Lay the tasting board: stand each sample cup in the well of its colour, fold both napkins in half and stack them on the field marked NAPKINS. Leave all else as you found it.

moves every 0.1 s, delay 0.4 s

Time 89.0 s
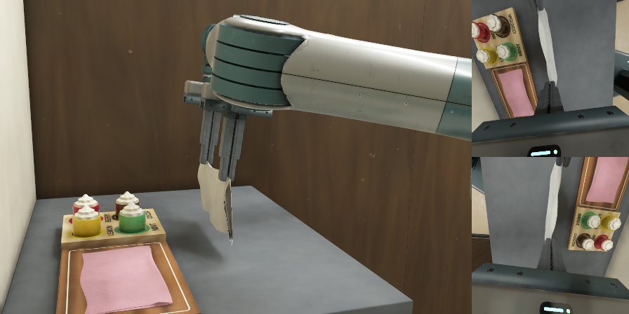C511 R484557523486599496405486473002e554497587 L496557480486599497595515527002e510501401

R457499439497500511500 L460500439496500510500e513501452
R453499442497500511500 L455499442496500510500
R448499447496500511500 L450499447496500511500
R444499452496500512500 L445499451497500511500
R439499457496500512500e482511446 L441499456497500511500
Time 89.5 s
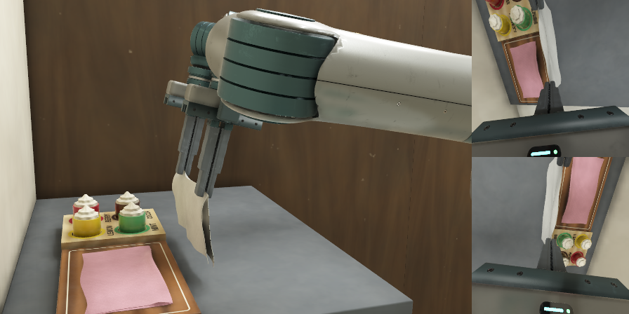C511 R473557495476597493408475471002e542496570 L486557453476597493592525529002e513502376

R438500461497500512500 L439499460497500510500
R440499467497500511500 L441498466497500510500
R446499472498500510500 L446498471497500509500e502502495
R457498480498500509500 L457498478497500508500e500502499
R469498486498500507500 L469498485498500507500
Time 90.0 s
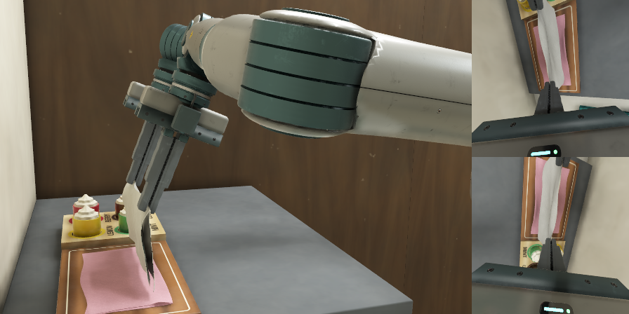C511 R451557474463592488412462473002e534499549 L465557432463592489588539527002e518504361

R482498494 L483498492
hold
hold
hold
hold
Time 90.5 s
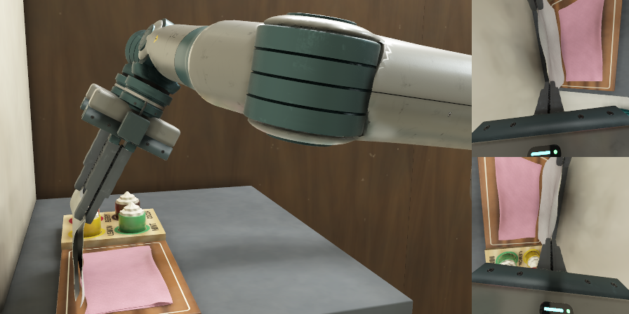C511 R432557464453587485417451474002e530504528 L446557421453587485583549526002e520505357

hold
hold
R502499502 L501499502
R502499503 L501498503
hold
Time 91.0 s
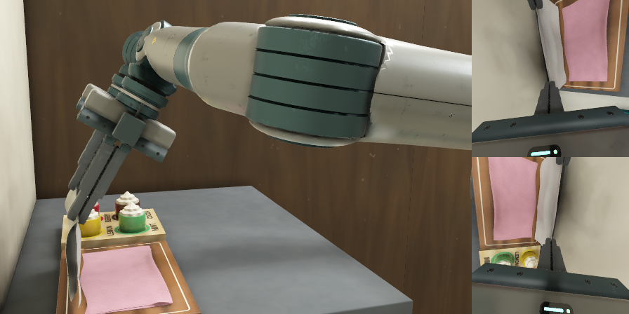C511 R431557464453587485417450474002e530504528 L445557421452587485583550526002e520505357

hold
hold
hold
L502499501
hold
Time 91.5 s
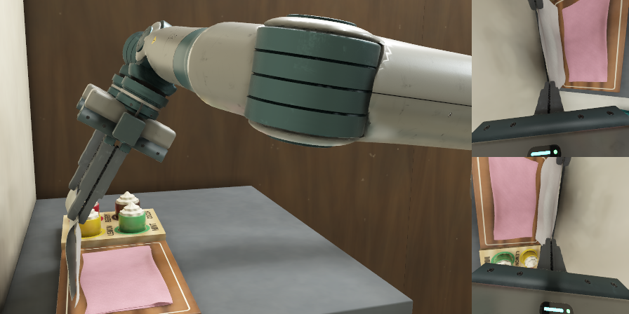C511 R431557464453587485417450474002e530504528 L445557421452587485583550526002e520505357

hold
hold
hold
hold
R506509502 L505508502
R511519504 L510518503
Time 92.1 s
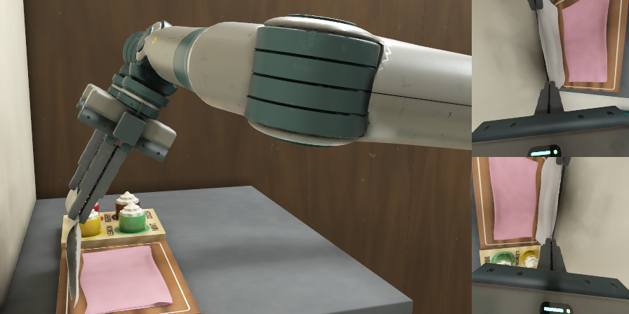C511 R431557464453587485417450474002e530504528 L445557421452587485583550526002e519505357

R521528507501500498500 L520528506501500498500
R529532510501500495500 L529532510501500495500
R537534512502500493500e502512523 L537534512502500493500
R541534513502500492500e503510524 L541534513502500492500
R542534513502500492500 L542534512502500492500
R541534512502500493500 L540534512502500493500
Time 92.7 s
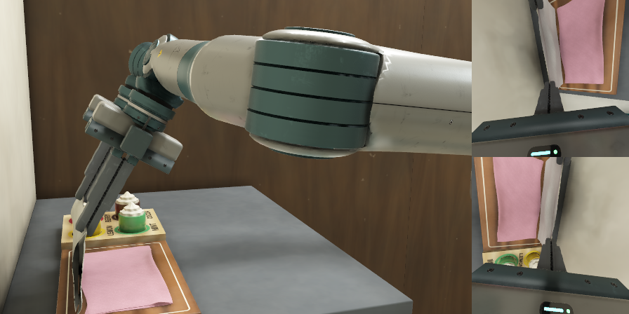C511 R435563465453587485417451474002e530506532 L448563422453587486583549526002e520507357

R539534512502500493500 L538533511502500493500
R536532511502500494500 L535531511502500494500e499515501
R530526510502500494500 L530526509501500495500e499513501
R524520507 L523520507501500496500e499509502
R515512505 L515512505
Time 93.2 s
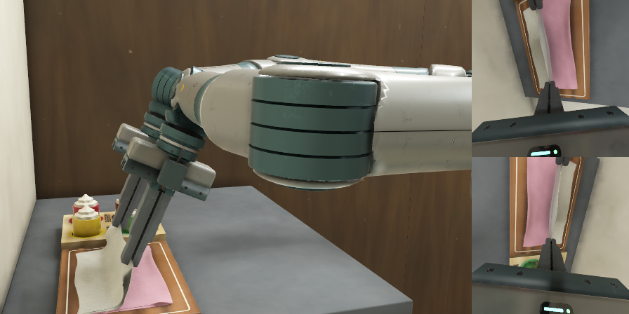C511 R450577470461591488413459473002e531510542 L464577427462592488587540527002e520514356

L508506503
R504501501500500499500
hold
hold
R501499501
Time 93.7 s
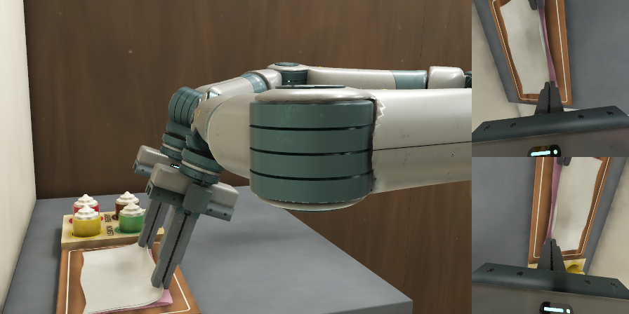C511 R459587473467594490411465472002e532514548 L473586430467594490590535528002e519519355

hold
R501499501500500500514 L501498501500500500514
hold
hold
hold
hold
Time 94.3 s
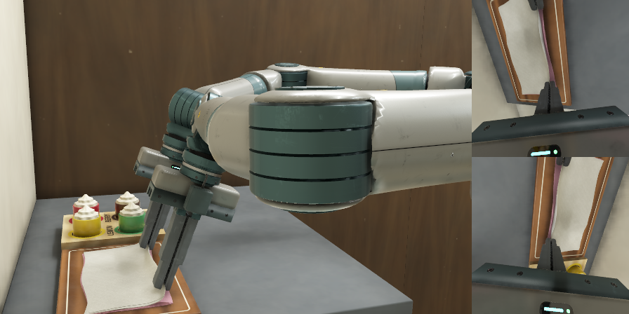C511 R460587473468594490410466472002e532514549 L473587430467594490590534528002e519519356

hold
R503492501 L503493501
R506480502 L506481502
R513470506500500499509 L515471503500500499509
R524466510501500497500e506476513 L526466504501500497500
R536465517501500495515 L540465505501500494514
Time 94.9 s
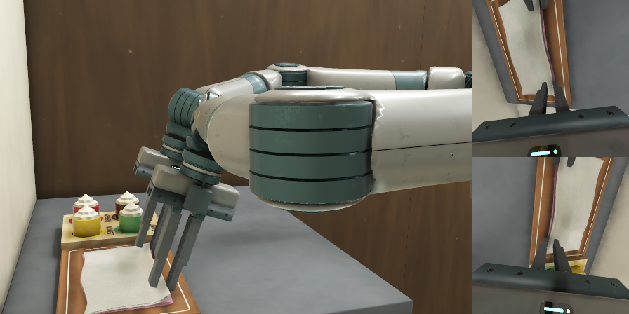C511 R460587473468594490410466472016e532514548 L473587430467594490590534528016e519519356

R548463522502500492500 L552463506502500492500
R556462526503500490514 L561462507502500490515
R561461528503500489500 L566461508503500489500e503477499
R560462527503500489511 L566462508503500489511
R556465526503500490500 L562465507503500490500
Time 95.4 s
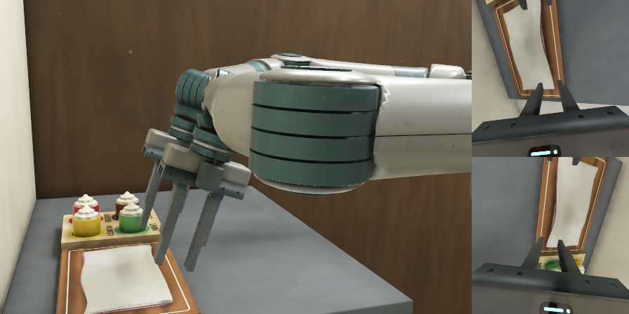C511 R466577476470595491410468472040e534507553 L480577431470595491590532528039e520514355

R548471522503500491505 L553470506502500491505
R537477517502500492500e510484513 L541477505501500493500
R525485511502500494500 L528484504501500494500
R514491506
hold
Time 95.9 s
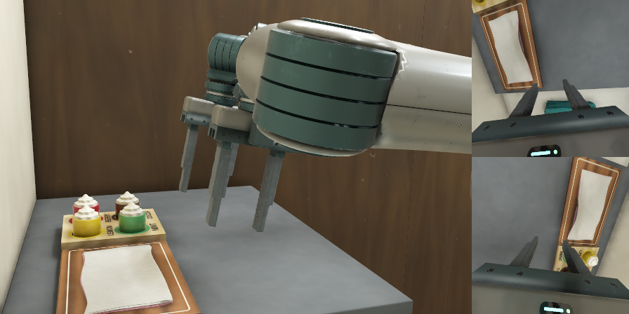C511 R487563486482598494406481471065e540497565 L504562434482598495594519529065e521505354

hold
hold
hold
hold
hold
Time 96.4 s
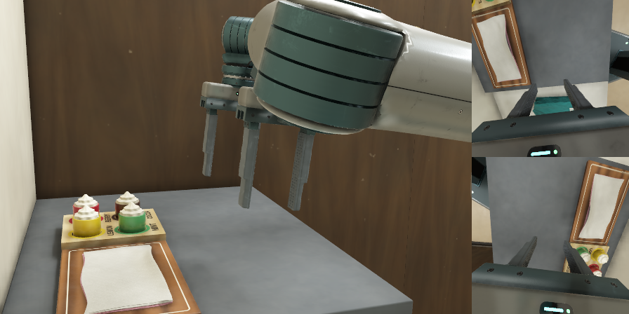C511 R497557490488599497405488471070e543492569 L515556436488599497595512529070e522502354

hold
hold
hold
hold
hold
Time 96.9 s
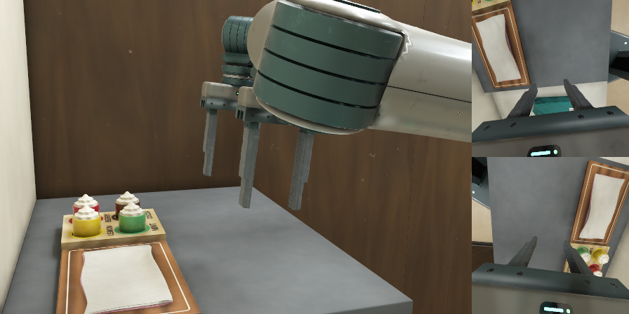C511 R497557490489599497405488471070e543492569 L515556436489599497595511529070e522502354

hold
hold
hold
hold
hold
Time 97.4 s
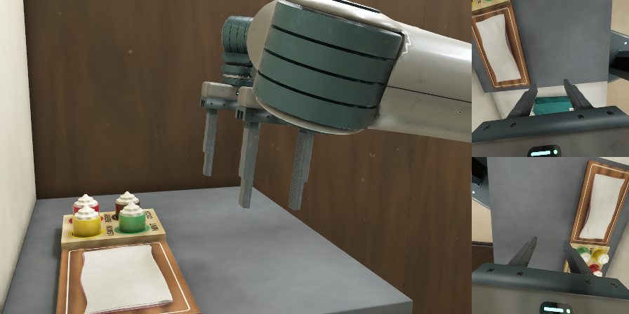C511 R497557490489599497405488471070e543492569 L515556436489599497595511529070e522502354

done
